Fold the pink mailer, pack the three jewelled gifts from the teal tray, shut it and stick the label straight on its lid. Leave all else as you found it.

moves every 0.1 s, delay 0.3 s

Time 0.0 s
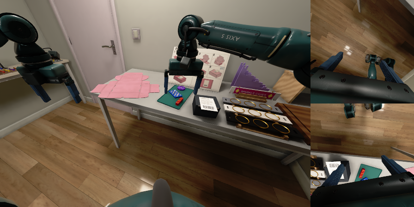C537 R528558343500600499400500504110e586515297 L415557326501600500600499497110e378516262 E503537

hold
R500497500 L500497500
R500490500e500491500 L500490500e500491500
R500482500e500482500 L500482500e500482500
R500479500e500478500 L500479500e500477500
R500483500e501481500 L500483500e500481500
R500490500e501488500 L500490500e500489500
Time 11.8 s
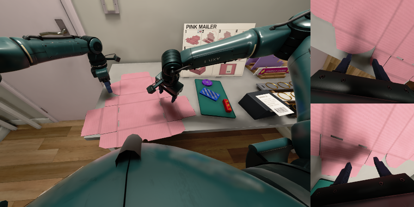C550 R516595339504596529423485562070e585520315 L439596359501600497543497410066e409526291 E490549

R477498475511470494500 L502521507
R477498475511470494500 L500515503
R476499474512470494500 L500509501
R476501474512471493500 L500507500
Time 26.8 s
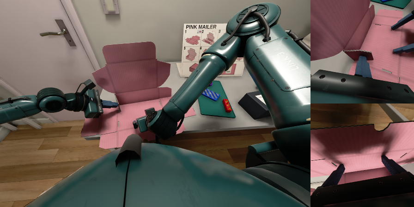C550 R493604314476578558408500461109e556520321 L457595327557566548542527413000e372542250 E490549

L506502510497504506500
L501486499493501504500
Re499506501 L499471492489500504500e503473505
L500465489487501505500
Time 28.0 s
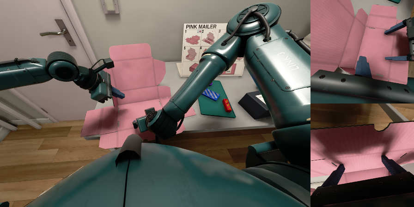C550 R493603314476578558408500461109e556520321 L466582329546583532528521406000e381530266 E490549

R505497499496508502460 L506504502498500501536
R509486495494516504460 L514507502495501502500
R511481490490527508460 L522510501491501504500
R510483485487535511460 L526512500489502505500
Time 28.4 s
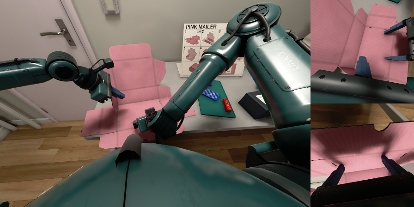C550 R493603314476578558408500461109e556520321 L465582328546583532528520406000e381530266 E490549

R508492483485539512500 L527515501489502505500e529497530
R506497484485540512500 L525516501490502504500e529500527
R504501483485540512500 L519519500492501503500e523503520
R503503483485540512500e502515502 L513524500495501502500
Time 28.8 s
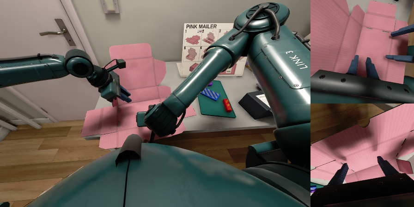C550 R497597310487583554401487495082e559520321 L473586329542588521525511404027e389529275 E490549

R503504483485540512500 L506527500
R502504483485540512500 L502526500499500501500
R501506483485540512500 L500522500
R500510484486537512500 L501518500500500500500
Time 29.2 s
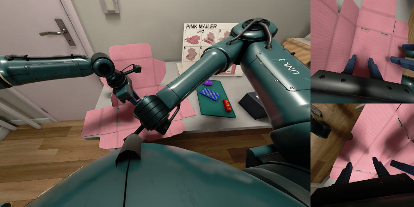C550 R500597302499592538419477553060e560527322 L482594329539592510523501403036e398531284 E490549

R500518489490527509500 L500514500
R500525494494515505500 L500510500
R500521499 L499512500
R500511501 L499514500
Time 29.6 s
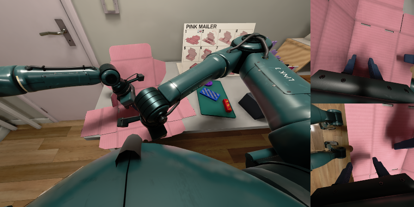C550 R500600296499598518464482592060e565535322 L483603329538592509523500403036e400535286 E490549

hold
R500504501
hold
hold
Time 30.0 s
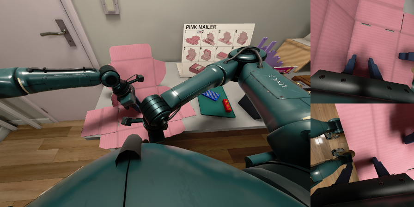C550 R500606294497599514478485596060e567541323 L482603330539592509523500403036e399536286 E490549

R499502505
R499500509499500500500
R498497512499500502500
R498493509498499505500
R498488507497497509500
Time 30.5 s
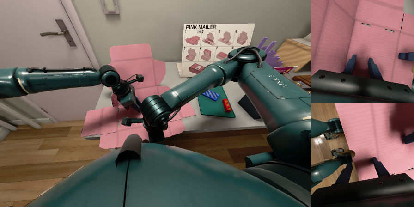C550 R500606295497599514478485596060e567541323 L482603330539592509523500403036e399536286 E490549

R497485509497495511500
R497484511497496510500
R497483512497498509500 L500514499
R496483513497499507500
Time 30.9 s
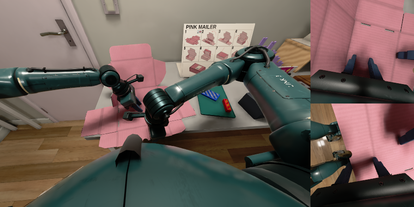C550 R500604297490599511478487597061e573541322 L482603330539592509523500403036e399536286 E490549

R496484514498500504500
R497486515500502501500e503489499 Le502506502
R497488515501503500500e500487500
R497489518504503499500e497489501
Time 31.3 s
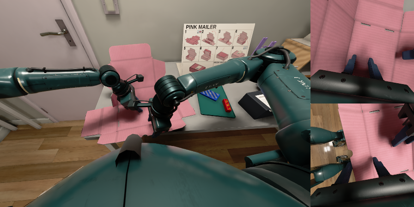C550 R499598299478598503475491597061e582540319 L482603330539592510523501403035e399536286 E490549

R496489521507502499500
R495491526511502501500
R494494529513502503500
R494498529514501506500
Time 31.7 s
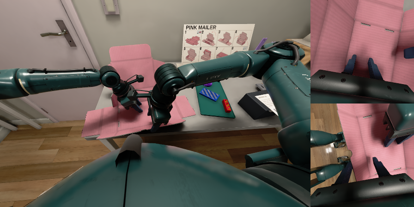C550 R498593303478598503478492597061e583536319 L482604330539592510523500403035e399537286 E490549

R495500528515501510500
R496504526515501511500
R496507524513500511500
R496511521511500510500
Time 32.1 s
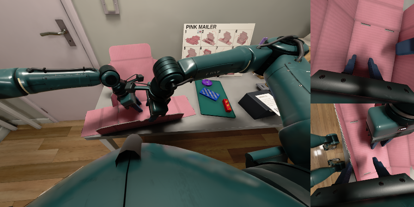C550 R496589312475595519481476595061e583534319 L482603330539592510523500403035e399537286 E490549

R497511516508500508500
R500502503502500501500
R502494492495499495500
R503492482490499491500
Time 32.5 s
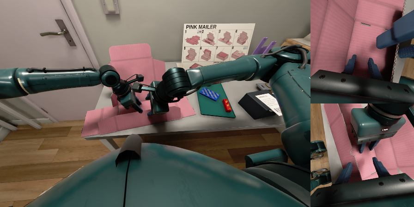C550 R494591321461585535487458590060e589539316 L482603330539592510523500403035e399537286 E490549

R504493475486499489500
R505497472484498488500e483483506
R505497474484498489500e486487505
R504489480486499491500
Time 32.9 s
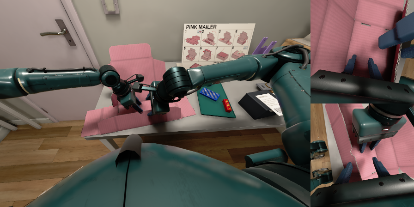C550 R495590318464588530485463592060e588538317 L482603330539592510523500403035e399537286 E490549

R503480486488499493500
R502484494493499496500
R501494498
hold
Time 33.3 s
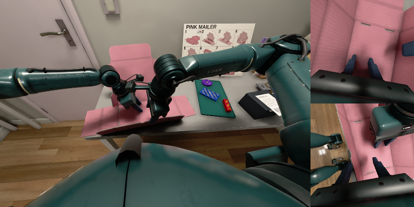C550 R497587308478597509480486597060e582533319 L482603330539592509523500403035e399537286 E490549

hold
hold
hold
R500502502
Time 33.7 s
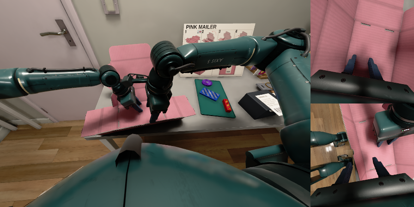C550 R498583306481598503478493597060e581530319 L482603330539592509523500403035e399537286 E490549

R500502503
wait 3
R512501497500496497460
R525502493501492494460
R540503489501487492460
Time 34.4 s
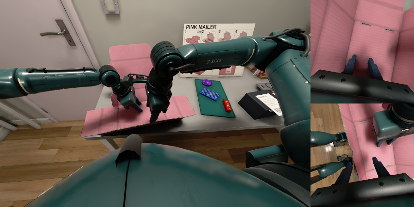C550 R498583306481598503478493597060e581531319 L482603330539592509523500403035e399537286 E490549

R549504486501484491460
R553509487502481490460
R551516491502479491500e536503479
R541529500501478493500 Le502503502
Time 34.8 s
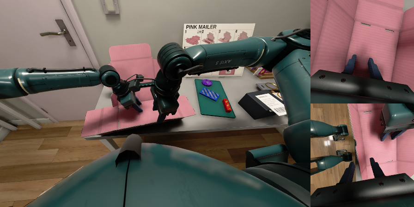C550 R507584303487599503468493594041e587530317 L482603330539592510523500403035e399537286 E490549

R530536511500477497500
R516526527498478501500
R505509539496479506500
R492499543497480510500
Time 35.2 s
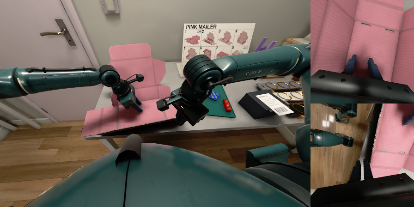C550 R527590300498600504441496581005e602532309 L482603330539592510523500403035e399536286 E490549

R482499539499480512500
R472501530501480509500
R466502522502479504500
R463504511503477504500
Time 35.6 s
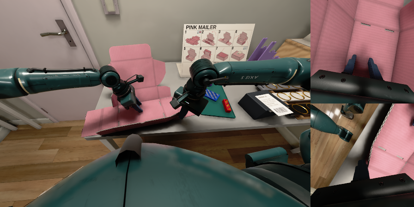C550 R530597313490600498420493560000e609537304 L482604330539592510523500403035e399536286 E490549

R464506501504476506500
R468507493504476507500
R472508487505477507500
R477510481505477505500
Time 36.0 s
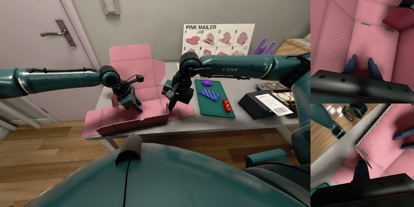C550 R517597322482598495407484533000e600539310 L482604330539592509523500403035e400536286 E490549

R483509477505478502500e487503507
R491495487504485502500e495495503
R499478500502492503500e504487499
R507462510500494504500
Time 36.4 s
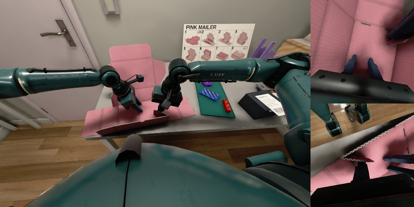C550 R505600317475597494403475499000e594543314 L482604330539592509523500403035e399536286 E490549

R513456516499494506500
R524468527497496510500
R536488536495498513500
R543501541494499514500
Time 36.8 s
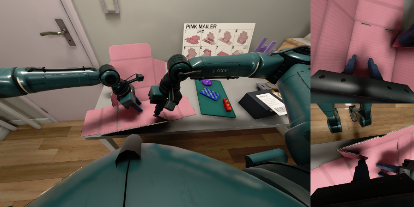C550 R504591314472596494406471482000e594537314 L482602330539592510523500403035e399536286 E490549

R543505543494499514500
R536509547494499514500
R528514551494499514500e500511499
R516519554494499512500
